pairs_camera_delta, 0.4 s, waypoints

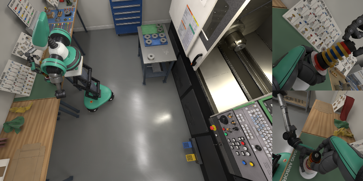R -1177 -236 1418, 37 43 83, -9 90 -42, 24, tips 15 20 124, 15 74 125, 6 43 74, -10 40 66, -21 39 60. L -1178 -195 1530, -43 -80 42, 90 -43 9, 61, tips 15 -12 124, 21 -87 125, 5 -89 125, -13 -92 121, -28 -88 109. Base. Camera 1361, -2 -43 -90

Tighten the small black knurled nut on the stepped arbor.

R: position x=+0 y=+1 z=-2 rotation rx=-0.3 ry=-0.1 rz=+0.1 grip=-23 thumb thumb_x=+2 thumb_y=+28 thumb_z=-7 index index_x=+3 index_y=-27 index_z=-7 middle middle_x=+0 middle_y=+0 middle_z=-3 ring ring_x=+0 ring_y=+0 ring_z=-3 little little_x=+0 little_y=+0 little_z=-3 | L: position x=-1 y=+1 z=-1 rotation rx=-0.2 ry=+0.7 rz=-0.3 grip=-15 thumb thumb_x=+6 thumb_y=-33 thumb_z=-7 index index_x=+0 index_y=+17 index_z=+0 middle middle_x=-1 middle_y=+8 middle_z=-1 ring ring_x=+0 ring_y=+6 ring_z=+0 little little_x=+1 little_y=+0 little_z=+0
